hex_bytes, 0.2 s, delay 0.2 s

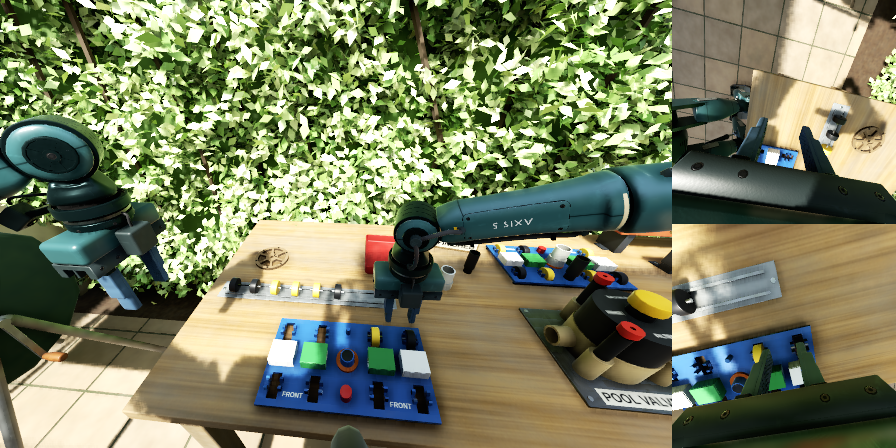R 126 388 279, 3 100 0, 100 -3 -8, 34. L -295 267 242, 0 100 -1, 8 1 100, 45. Base. Camera 460, 0 53 85, 100 0 0

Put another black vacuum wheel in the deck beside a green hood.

9336597F681F7F0800B15800800800800800800972800800800
